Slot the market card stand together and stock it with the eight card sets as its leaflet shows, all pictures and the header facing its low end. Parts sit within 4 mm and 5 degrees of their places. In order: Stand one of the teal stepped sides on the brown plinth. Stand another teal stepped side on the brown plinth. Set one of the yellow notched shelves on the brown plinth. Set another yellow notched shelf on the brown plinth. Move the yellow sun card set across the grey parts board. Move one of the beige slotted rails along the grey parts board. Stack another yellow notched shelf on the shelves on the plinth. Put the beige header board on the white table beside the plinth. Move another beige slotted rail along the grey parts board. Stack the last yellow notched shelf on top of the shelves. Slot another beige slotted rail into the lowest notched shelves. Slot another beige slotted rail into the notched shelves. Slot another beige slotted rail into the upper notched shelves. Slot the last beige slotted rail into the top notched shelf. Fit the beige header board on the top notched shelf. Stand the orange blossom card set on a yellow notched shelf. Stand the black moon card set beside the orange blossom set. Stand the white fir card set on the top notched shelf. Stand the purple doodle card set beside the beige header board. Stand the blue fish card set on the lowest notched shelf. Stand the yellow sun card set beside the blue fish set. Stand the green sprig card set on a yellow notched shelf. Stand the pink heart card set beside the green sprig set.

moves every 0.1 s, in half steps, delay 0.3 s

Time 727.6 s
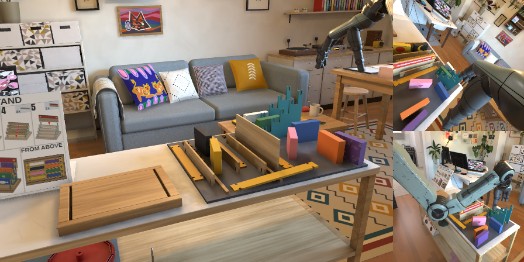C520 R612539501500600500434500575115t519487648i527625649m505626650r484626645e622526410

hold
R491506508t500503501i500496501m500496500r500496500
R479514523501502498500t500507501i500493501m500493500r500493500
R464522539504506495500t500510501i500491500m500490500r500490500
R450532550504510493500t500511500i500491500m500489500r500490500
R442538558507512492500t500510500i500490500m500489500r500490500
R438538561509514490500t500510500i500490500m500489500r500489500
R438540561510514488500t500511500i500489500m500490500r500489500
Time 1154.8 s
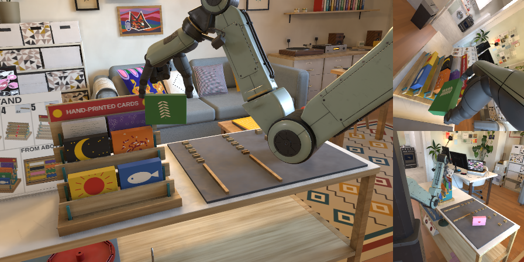C520 R471541441491594534402496483070t520496649i520617650m508554576r487551567e545556401

R457560469504484499500
R480576484502492501500
R495574496
R500568500
R502556501
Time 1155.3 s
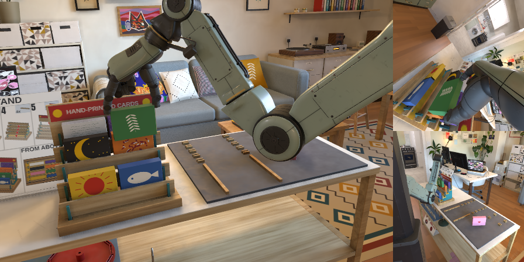C520 R455551430487593535407501464070t520496649i519617650m508554576r487551567e541556395

R500546500
R500536500
R500520500
hold
hold
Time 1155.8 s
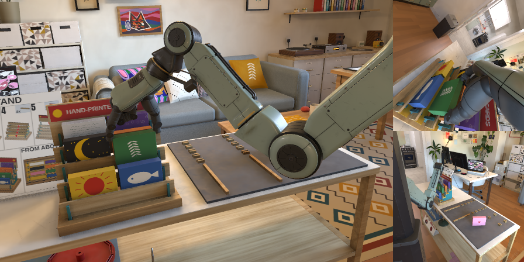C520 R455566431487593535407500464070t520496649i519617650m508554576r487551567e548563391

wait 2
R502496501
R502494501498498499500
R500492500496498501500
R499492502
R500494500498500499500
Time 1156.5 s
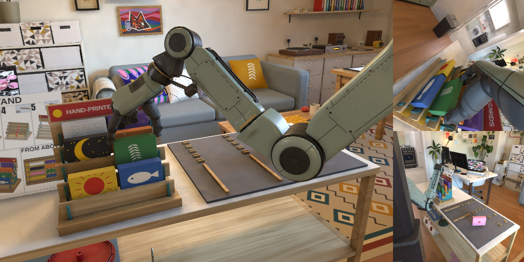C520 R455566431486593535407500463070t520496649i519617650m508554576r487551567e548563391

R500498500
hold
hold
hold
R502504501
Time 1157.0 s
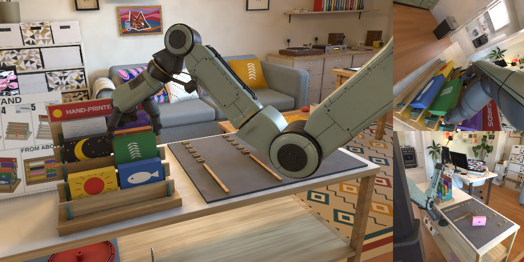C520 R455566431486593533407500463070t520496649i519617650m508554576r487551567e547562392

R502510501
R500518500
R500522500
R500522500
R500520500
R500514500
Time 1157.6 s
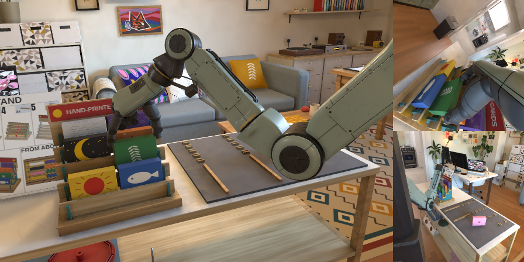C520 R455569431486593533407500463070t520496649i519617650m508554576r487551567e549564391

R500508500
hold
Rt500531501
hold
hold
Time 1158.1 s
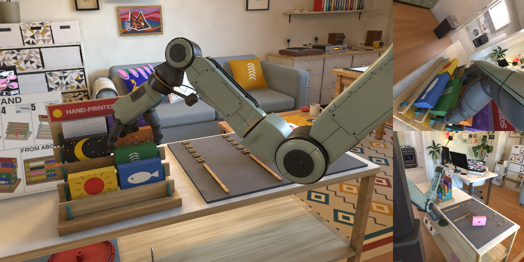C520 R455573431486593533407500463070t520496649i519617650m508554576r487551567e550565390

R501500498t500516502i501487502
Rt501500500i500499500
Rt501499500i500501500
R500500500
Rt500500501
Rt500499500i500500501
Rt500498500i500504499m500500501r500500501
Rt500494498i500506498m500499506r500498506
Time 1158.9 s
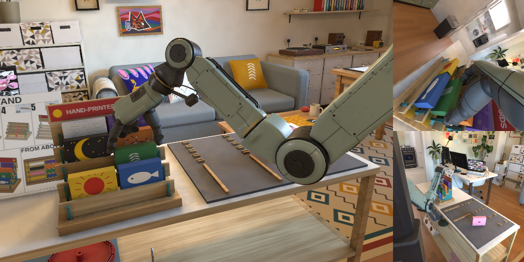C520 R455573431486593533407500463074t520494649i520619650m508554576r487551567e550565390

Ri500505499m500498509r500497508
Rt500496499m500498509r500497508
Rm500500507r500499506
Rr500500504
Rm500500503
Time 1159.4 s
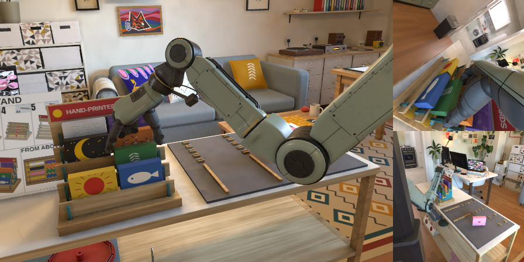C520 R455573431486593533407499463081t520488647i519625648m508552583r487549574e550565390

hold
Rr500500501
hold
R500496500
R500480500
R500464500
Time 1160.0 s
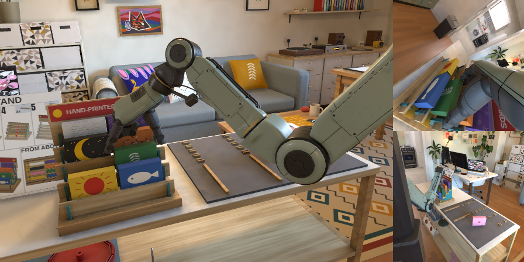C520 R455573431486593533407500463082t520487647i519625648m508552590r487548579e550565390

R500456500
R500458500
R500474500
hold
hold
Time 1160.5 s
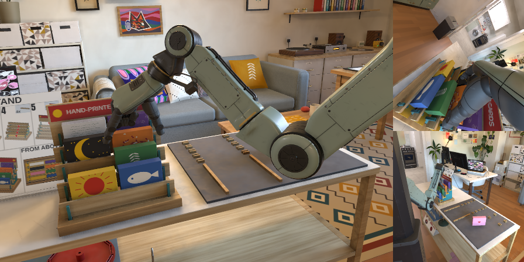C520 R455564431486593533407499463082t520487647i519625648m508552590r487548580e547562392

hold
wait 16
R516484509498504501500
R534468518497512503500
R560472530494522507500
R582484540491528508500
